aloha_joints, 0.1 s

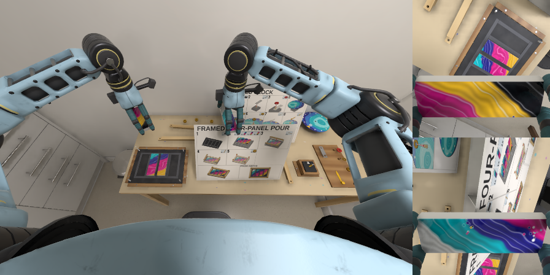R joints 81 29 -73 99 84 -103 -121, 459 -78 321, 0 0 -100, -99 -17 0, 112, tips 19 -66 131, 19 68 130, -19 66 130, -19 -65 130. L joints 87 58 -80 108 -90 97 -99, 459 242 320, 0 0 -100, -86 -51 0, 112, tips 18 64 131, 19 -68 129, -19 -68 130, -19 65 131. Torso joints 820. Base. Head 0 57. Camera 124 3 706, 54 0 -84, 0 -100 0
[1.517, 1.006, -1.404, 1.882, -1.563, 1.693, -1.731, 1.00, 0.018, 0.064, 0.131, 0.019, -0.068, 0.129, -0.019, -0.068, 0.130, -0.019, 0.065, 0.131, 1.407, 0.508, -1.278, 1.736, 1.461, -1.801, -2.119, 1.00, 0.019, -0.066, 0.131, 0.019, 0.068, 0.130, -0.019, 0.066, 0.130, -0.019, -0.065, 0.130, 0.820, 0.000, 0.000, 0.000, 0.002, 1.001]

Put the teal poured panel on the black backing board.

[1.518, 1.005, -1.404, 1.882, -1.563, 1.694, -1.729, 0.91, 0.018, 0.052, 0.134, 0.019, -0.047, 0.135, -0.019, -0.047, 0.135, -0.019, 0.049, 0.135, 1.406, 0.511, -1.277, 1.738, 1.462, -1.801, -2.120, 0.91, 0.019, -0.055, 0.134, 0.019, 0.053, 0.134, -0.019, 0.038, 0.135, -0.019, -0.039, 0.135, 0.820, -0.010, 0.036, 0.001, 0.004, 1.000]
